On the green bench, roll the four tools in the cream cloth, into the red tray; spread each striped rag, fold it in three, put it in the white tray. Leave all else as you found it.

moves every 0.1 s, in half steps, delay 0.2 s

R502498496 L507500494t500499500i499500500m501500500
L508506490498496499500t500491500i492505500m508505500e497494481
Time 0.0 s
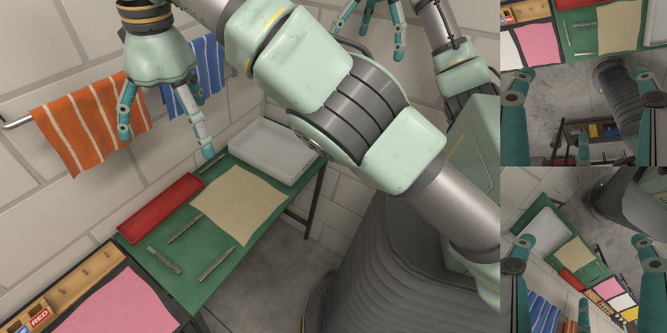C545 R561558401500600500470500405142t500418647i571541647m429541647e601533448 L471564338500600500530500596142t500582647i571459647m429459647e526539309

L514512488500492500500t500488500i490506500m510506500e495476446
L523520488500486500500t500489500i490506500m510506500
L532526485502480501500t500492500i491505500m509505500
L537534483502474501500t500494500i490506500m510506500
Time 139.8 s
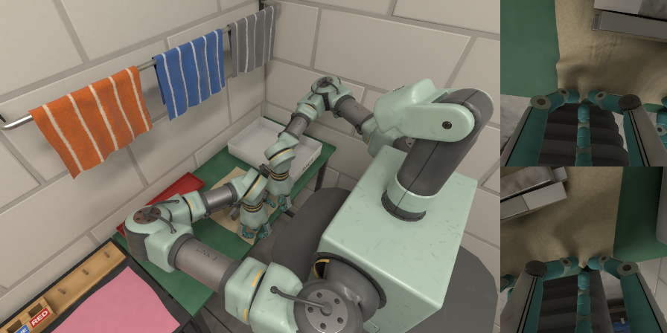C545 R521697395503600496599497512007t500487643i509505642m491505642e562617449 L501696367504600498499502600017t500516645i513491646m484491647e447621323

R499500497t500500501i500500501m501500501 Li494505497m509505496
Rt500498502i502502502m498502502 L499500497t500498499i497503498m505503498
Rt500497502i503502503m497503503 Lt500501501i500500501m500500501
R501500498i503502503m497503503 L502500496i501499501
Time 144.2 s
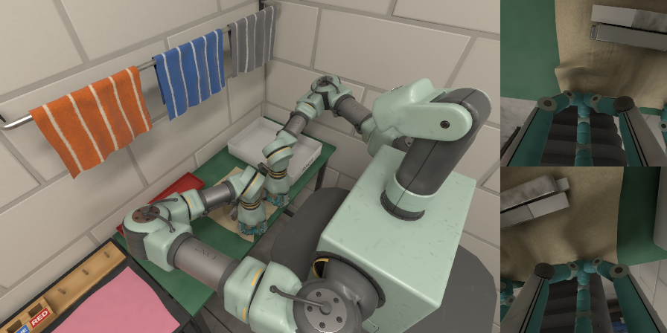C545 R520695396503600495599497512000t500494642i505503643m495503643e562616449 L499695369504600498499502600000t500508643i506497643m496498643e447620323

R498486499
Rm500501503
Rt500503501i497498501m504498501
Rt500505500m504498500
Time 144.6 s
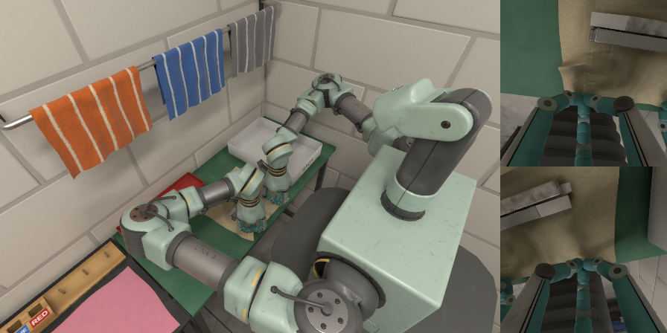C545 R520693397503600496599497512002t500490647i507504647m492504647e563614450 L499693369504600498499502600000t500508643i506497643m496498643e447618323

R502498496t500495500i505503499m495503499
R505498493500498500500t500486499i513508498m487508498
R510498491500496500500t500480499i520512499m480512499
R512498488500494500500t500475500i523514500m477514500
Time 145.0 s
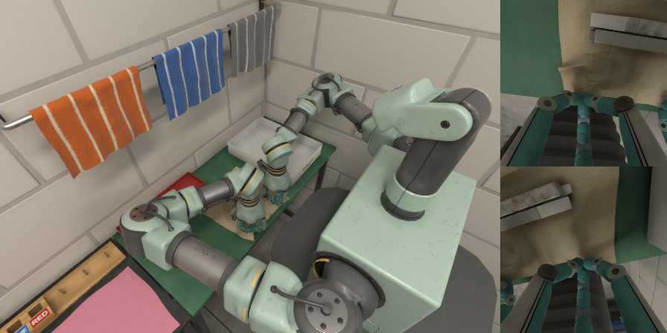C545 R520693396503600495599497512015t500483647i513507646m487507646e563614450 L499693369504600498499502600000t500508643i506497643m496498643e447618323

R511498489502494501500i517510500
R511498489502494501500
R508498490
R508498492500496500500
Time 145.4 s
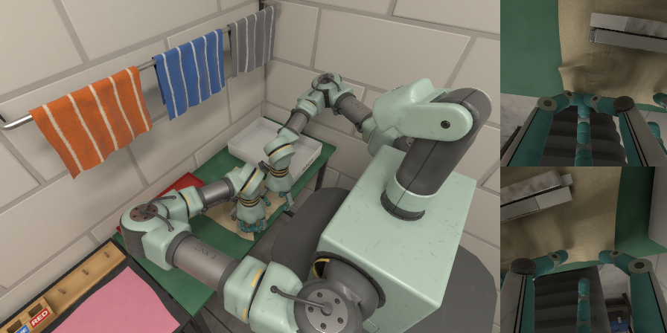C545 R522693395503600496599498516058t500463647i531518647m468519647e562614449 L499693369504600498499502600000t500508643i506497643m496498643e447618323

R506502492
R505504493
R504506495
hold
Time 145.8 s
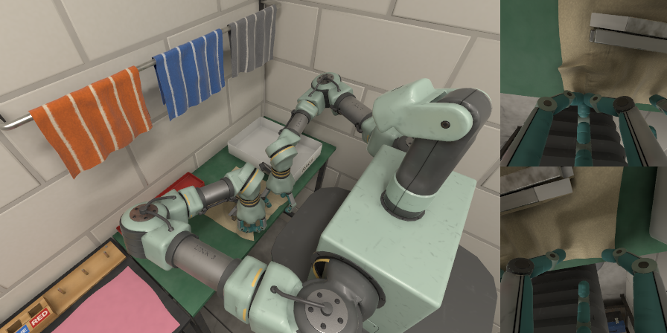C545 R523693394503600496598498517060t500462647i533519646m467519647e562615449 L499693369504600498499502600000t500508643i506497643m496498643e447618323

hold
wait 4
R502502496
R502506496
R502508496
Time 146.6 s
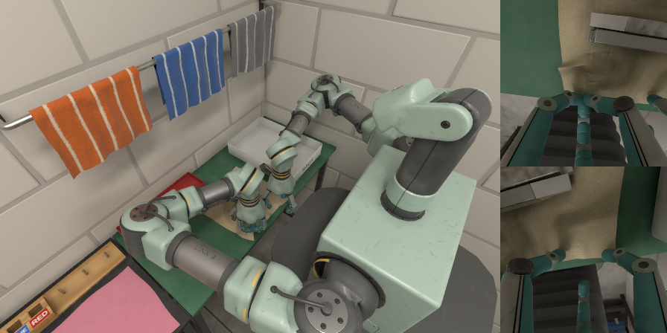C545 R523694394503600496598498517060t500462647i533519646m467519647e562615449 L499693369504600498499502600000t500508643i506497643m496498643e447618323

R501508498501502498500
R501506498
hold
R502500496500500500500
